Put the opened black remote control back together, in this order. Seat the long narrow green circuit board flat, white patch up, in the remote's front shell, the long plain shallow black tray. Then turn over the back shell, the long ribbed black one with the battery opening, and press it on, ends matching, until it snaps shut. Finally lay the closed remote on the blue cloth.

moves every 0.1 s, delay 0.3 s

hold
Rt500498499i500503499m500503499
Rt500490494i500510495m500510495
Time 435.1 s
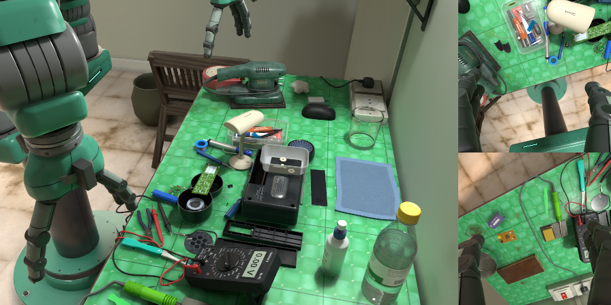C537 R452601343500600500556500583126t500425646i512574647m488574647e413517391 L499591481500600500444500417126t500575645i512426647m488426647e449511518

Rt500481487i500520488m500520488
Rt500477483i500525484m500525484
Rt500481485i500521486m500521486
Ri500512491m500512491
hold
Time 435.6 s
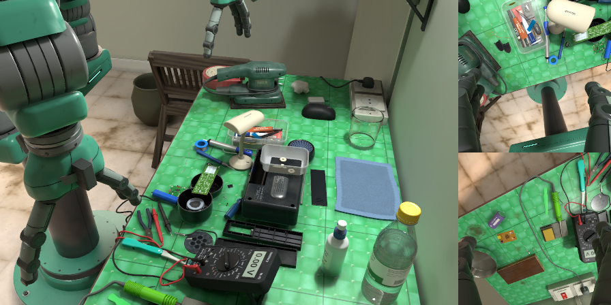C537 R452601343500600500556500583126t500413638i512586640m488586640e413517391 L499591481500600500444500417126t500575645i512426647m488426647e449511518

hold
R501501503
R505506520498497501500t500506505i500493504m500493504
R511511540497494502500t500512510i500487508m500487508
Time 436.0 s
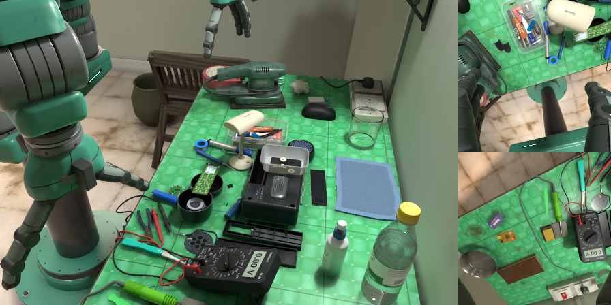C537 R452601343500600500556500583126t500398626i512602629m488602629e413517391 L499591481500600500444500417126t500575645i512426647m488426647e449511518

R516516558496491502500t500512510i500487508m500487508
R519519568495490503500t500503502i500500499m500500499
R520521574494489503500t500509506i500493504m500493504
R520521575495490503500t500503502i500497502m500497502
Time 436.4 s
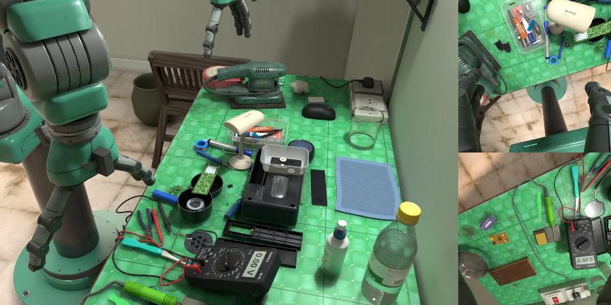C537 R455604353498600497552503585126t500405632i512594634m488594634e415515398 L499591481500600500444500417126t500575645i512426647m488426647e449511518

R520520576496490503500t500506504i500494504m500494504
R521519575496491503500t500517508i500485507m500485507
R520518580496491502500t500501500i500499500m500499500e519508572
R521517582496491502500t500510505i500491504m500491504
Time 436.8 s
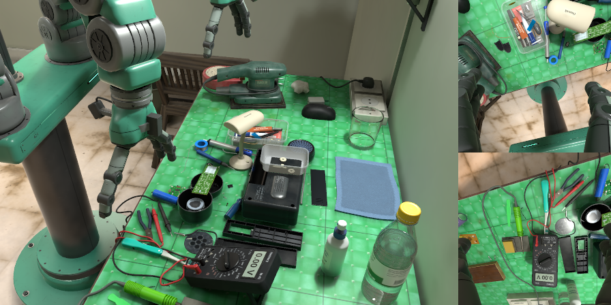C537 R464613383495599488538513591126t500412637i512588638m488588638e423512424 L499591481500600500444500417126t500575645i512426647m488426647e449511518

R519518578497492502500t500492496i500506498m500506498
R519519569498493502500
R517523547498495502500
R516529527499496501500
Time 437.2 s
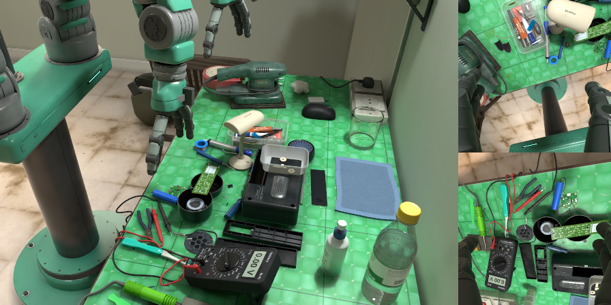C537 R472620416494598480526521594126t500420641i512581641m488581641e431515454 L499591481500600500444500417126t500575645i512426647m488426647e449511518

R519535508
R521535500500498500500
R515524497
R505510498
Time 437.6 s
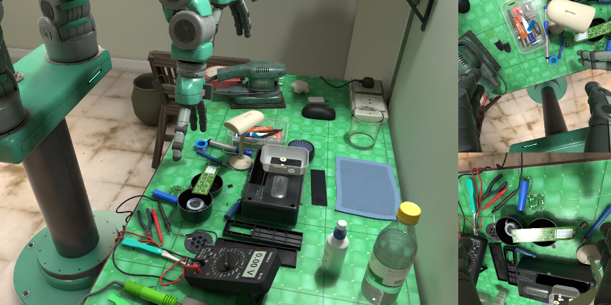C537 R479631433493597477518524595126t500413638i512586640m488586640e438523471 L499591481500600500444500417126t500575645i512426647m488426647e449511518

R500501499
hold
R501502500
R505512497500501500500
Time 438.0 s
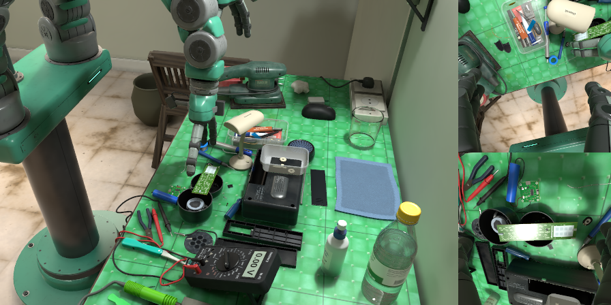C537 R484639432493597477517524595126t500413638i512586640m488586640e445530469 L499591481500600500444500417126t500575645i512426647m488426647e449511518

R510523495
R509528494
R505526495
R502520495
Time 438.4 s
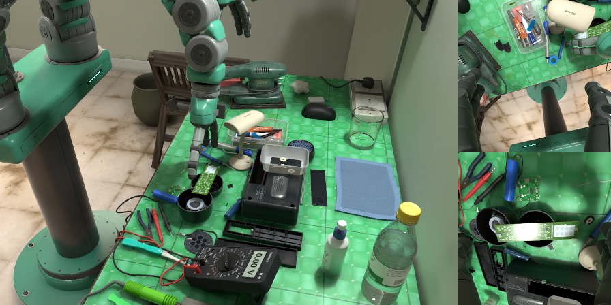C537 R486642431493597477518524595126t500413638i512586640m488586640e446532469 L499591481500600500444500417126t500575645i512426647m488426647e449511518

R501514496
R500507498
R499503500
Rt500500501i500496503m500496503
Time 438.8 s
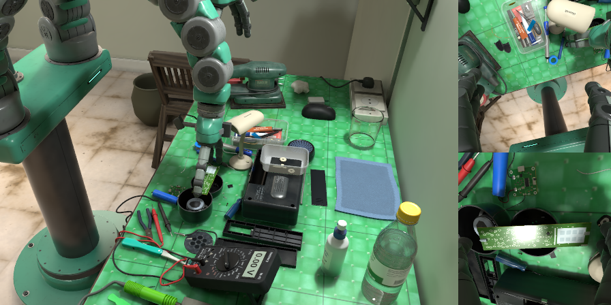C537 R488652429492597477518524595126t500413638i512586640m488586640e452540465 L499591481500600500444500417126t500575645i512426647m488426647e449511518

Rt500506505i500491506m500491506
Rt500510507i500487507m500487507
Rt500513507i500493504m500493504
Rt500506503i500493502m500493502
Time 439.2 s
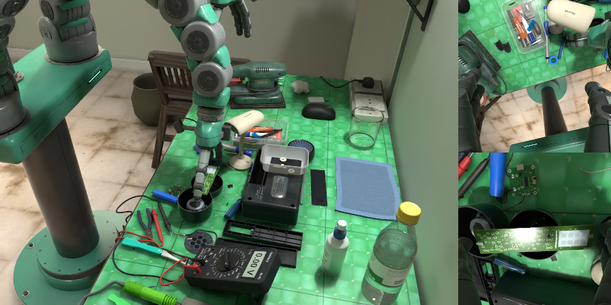C537 R488653429493597477518524595126t500413638i512585641m488585641e452540465 L499591481500600500444500417126t500575645i512426647m488426647e449511518

Rt500502500i500497501m500497501
Rt500505502i500493503m500493503
Rt500510504i500492504m500492504
Ri500492503m500492503
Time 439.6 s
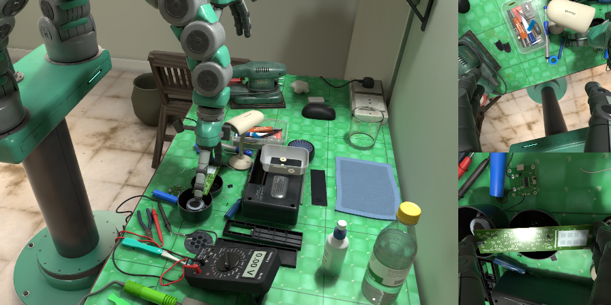C537 R488653429493597477518524595126t500419643i512577645m488577645e452540465 L499591481500600500444500417126t500575645i512426647m488426647e449511518

Rt500511505i500491504m500491504
Ri500491503m500491503
Ri500492503m500492503
hold
R499499499
R497489498
R495479497e491487503
R495472496
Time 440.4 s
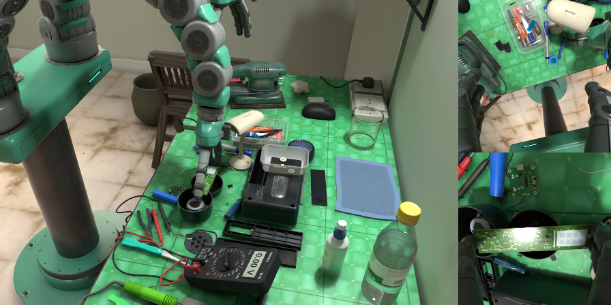C537 R488653429493597477518524595126t500419642i512576646m488576646e452540465 L499591481500600500444500417126t500575645i512426647m488426647e449511518

R497472493500502500500
R505476484501510499500
R514482472502521498500
R525485460503532495500
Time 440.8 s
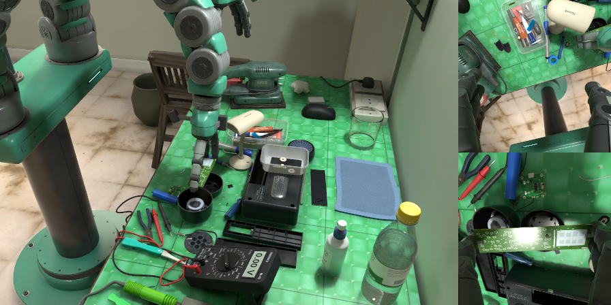C537 R486644428493597477518524595126t500419643i512576646m488576646e449535466 L499591481500600500444500417126t500575645i512426647m488426647e449511518

R531488452503540494500
R533490451503543493500
R530495454503543493500
R527496456503542493500
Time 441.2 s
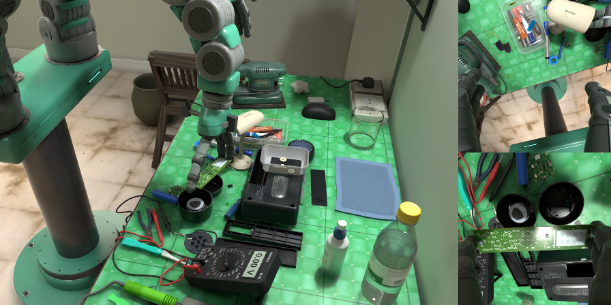C537 R492636415490598483550520584126t500419643i512576646m488576646e450533453 L499591481500600500444500417126t500575645i512426647m488426647e449511518

R526497457503543493500
R526499459503542492500
R524499462503540493500
R520500469503533494500
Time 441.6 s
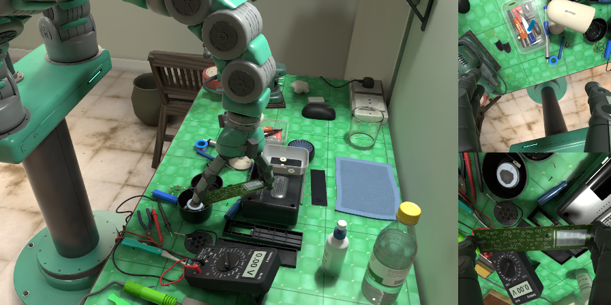C537 R504633397491599493591511540126t500419643i512576646m488576646e456540428 L499591481500600500444500417126t500575645i512426647m488426647e449511518

R514500476502526495500
R508500487500515497500
hold
R501500501
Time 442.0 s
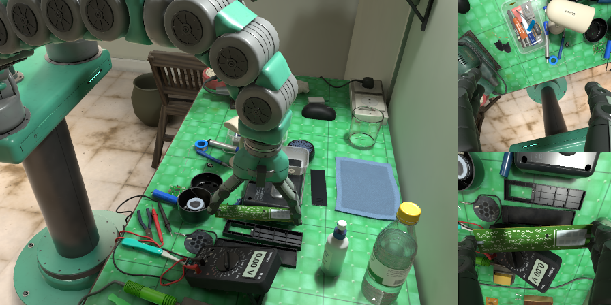C537 R513633382498600500599502489126t500419643i512576646m488576646e458549409 L499591481500600500444500417126t500575645i512426647m488426647e449511518

hold
R500502500
R501512502
R501524503
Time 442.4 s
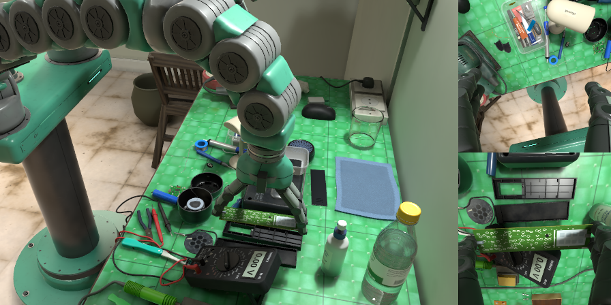C537 R514633380500600500598500480126t500419643i512576646m488576646e459551407 L499591481500600500444500417126t500575645i512426647m488426647e449511518

R502533505500500499500
R500536505t500512505i500493503m500493503
R500532503
R500524501
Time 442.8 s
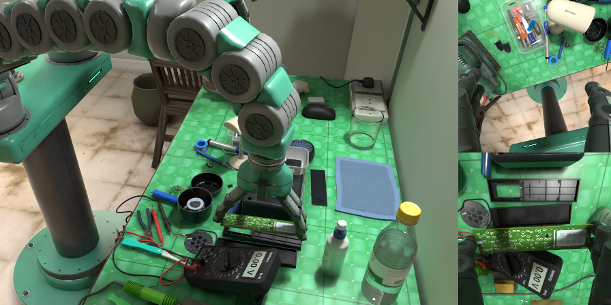C537 R515639380500600500598500480126t500419643i512576646m488576646e460553407 L499591481500600500444500417126t500575645i512426647m488426647e449511518

R500518501
R500514500
R500510500
R499507500t500508503i500493502m500493502
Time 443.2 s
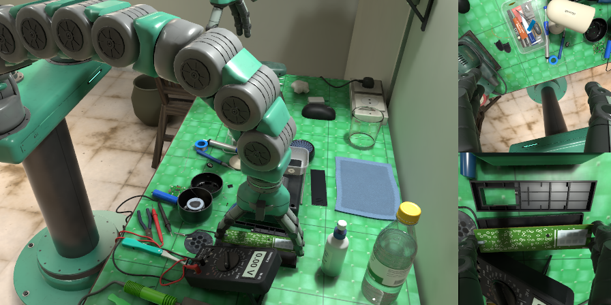C537 R515651382500600500598500480126t500420643i512577645m488577645e461559407 L499591481500600500444500417126t500575645i512426647m488426647e449511518

R499504500t500503501i500498501m500498501
Rt500499500i500501500m500501500
R500500500t500499499i500502499m500502499
Rt500498499i500502499m500502499
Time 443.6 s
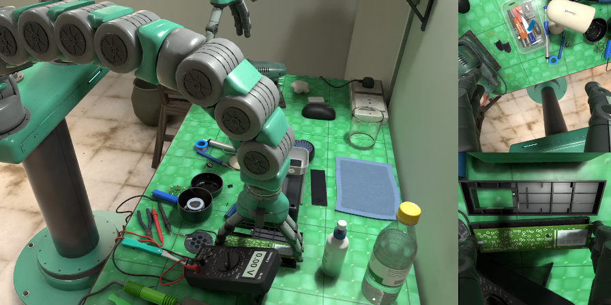C537 R515655382500600500598500480126t500420643i512577645m488577645e462561407 L499591481500600500444500417126t500575645i512426647m488426647e449511518

Rt500498498i500502498m500502498
Rt500495497i500505497m500505497
Rt500495497i500506496m500506496
Rt500497498
Rt500500499
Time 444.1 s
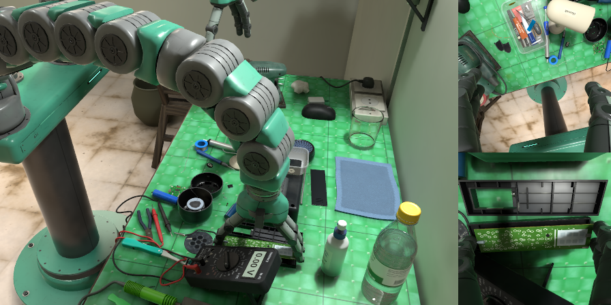C537 R515656382500600500598500480126t500417641i512580644m488580644e462562407 L499591481500600500444500417126t500575645i512426647m488426647e449511518

Rt500501500i500501499m500501499
hold
hold
hold
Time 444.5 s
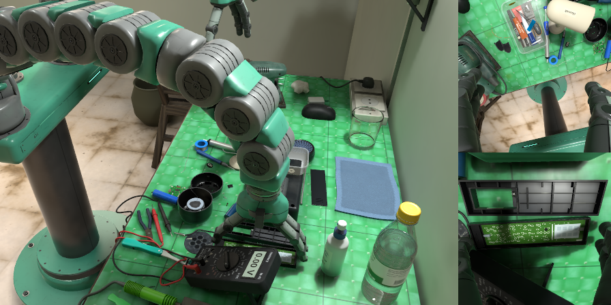C537 R515656382500600500598500480126t500414639i512585640m488585640e462562407 L499591481500600500444500417126t500575645i512426647m488426647e449511518

R500492500t500495496i500505496m500505496
R500484500t500489491i500511492m500511492
R500481502
R501483506i500508495m500508495
R504485515500501500500
R506487523500502500500
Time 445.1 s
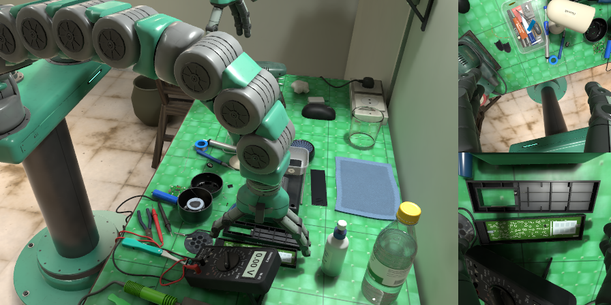C537 R515651382501600500598499480126t500408634i512591636m488591636e461560407 L499591481500600500444500417126t500575645i512426647m488426647e449511518

R507490527500503501500
R506492523500503501500
R504495514
hold
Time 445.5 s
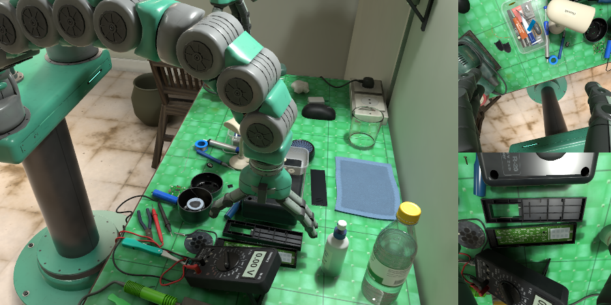C537 R516646389500600500598500478126t500403630i512597632m488597632e461555412 L499591481500600500444500417126t500575645i512426647m488426647e449511518

hold
hold
R499510499 Lt500494500i500506500m500506500
R499520499500501499500 Lt500489500i500511500m500511500
R499527499 Lt500488500i500512500m500512500
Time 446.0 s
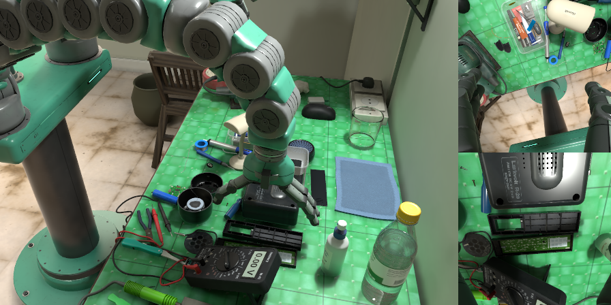C537 R518644394500600500597500476126t500403630i512597632m488597632e463553416 L499591481500600500444500417126t500575645i512426647m488426647e449511518

R499525500 Lt500490500i500511500m500511500
R499522500 Lt500493500i500511500m500511500
R500517500 Lt500494500i500511500m500511500
R500513500 Lt500495500i500511500m500511500
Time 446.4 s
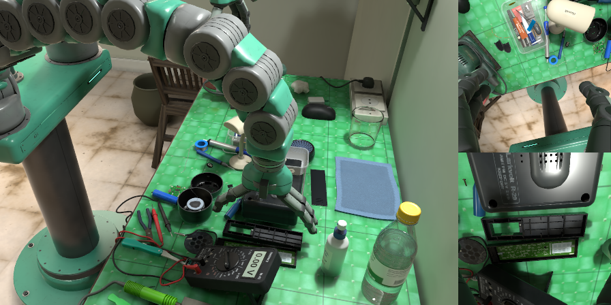C537 R518651393500600500597500475126t500403630i512597632m488597632e463556416 L499591481500600500444500417112t500565646i512436647m488436647e449511518

R499510500 Lt500494500i500511500m500511500
R499506500 Lt500493500i500511500m500511500
Lt500492500i500511500m500511500
Rt500501501i500498501m500498501 Lt500491500i500512500m500512500
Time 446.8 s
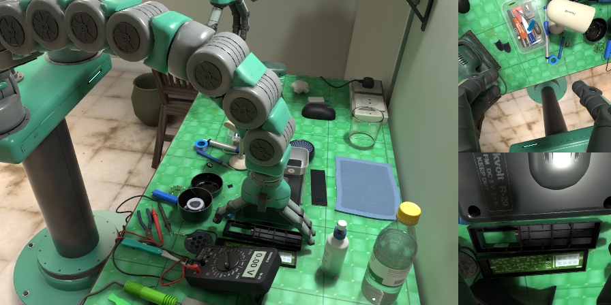C537 R518658393501600500597499476126t500403630i512597632m488597632e464561415 L499591481500600500444500417091t500557646i512448647m488448647e449511518

Rt500507506i500492505m500492505 Lt500491500i500512500m500512500
Rt500510509i500488508m500488508 Lt500491500i500512500m500512500
Rt500511509i500489508m500489508 Lt500492500i500505500m500505500
Rt500506505i500493505m500493505 Lt500490500i500506500m500506500
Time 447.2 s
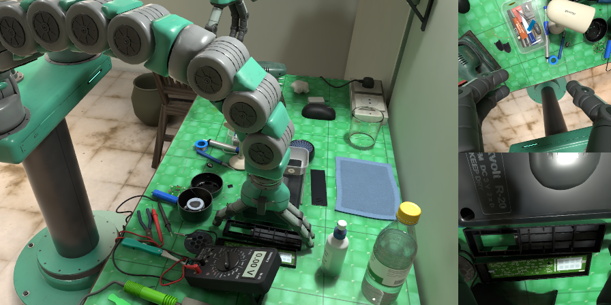C537 R517660393501600500597499476126t500403630i512596633m488596633e465561415 L499591481500600500444500417070t500549646i512461647m488461647e449511518

Rt500504502i500497501m500497501 Lt500488500
Rt500508504i500494503m500494503 Lt500492500i500501500m500501500
Rt500513506i500490504m500490504 Lt500496499i500505499m500505499
Rt500514507i500489505m500489505 Lt500497500i500501500m500501500
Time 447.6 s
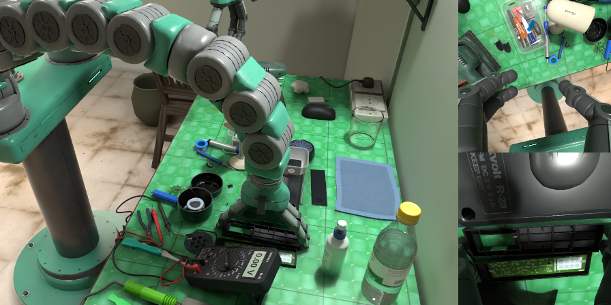C537 R517659393501600500597499476126t500411637i512588639m488588639e465561415 L499591481500600500444500417048t500537646i512472647m488472647e449511518

Rt500514507i500488506m500488506 Lt500496499i500503499m500503499
Rt500514507 Lt500491498i500505499m500505499
Rm500489505 Lt500498500i500501500m500501500
Ri500489505 Li500498500m500498500
R500500500 L499501498499499500500
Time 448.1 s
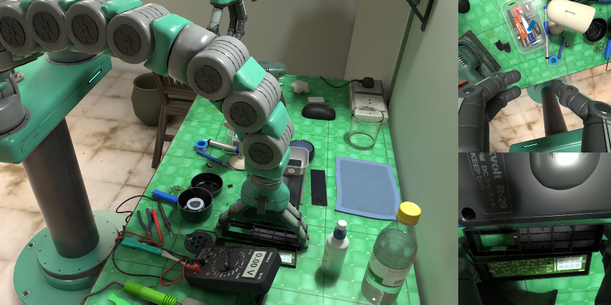C537 R517659393501600500597499476126t500412637i512587639m488587639e465561415 L499591481500600500444500417036t500528645i512475646m488475646e449511518

R500495500 L494506489491494498500
R500489500 L488512478483488496500
R500483500 L484516469477484495500
R500482500 L481519466475482495500
